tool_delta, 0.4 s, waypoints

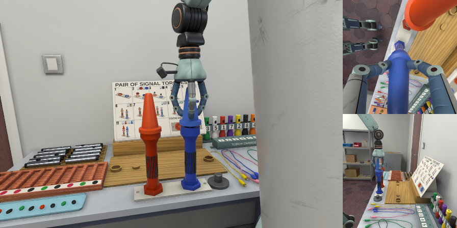R 51 111 582, 0 100 0, -3 0 100, 36, tips 0 -27 146, 22 12 146, -22 13 146. Base. Camera 351, -1 19 98, 100 3 0

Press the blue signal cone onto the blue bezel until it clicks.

R502500520500500501485t500520491i475487486m524485486 B500500500
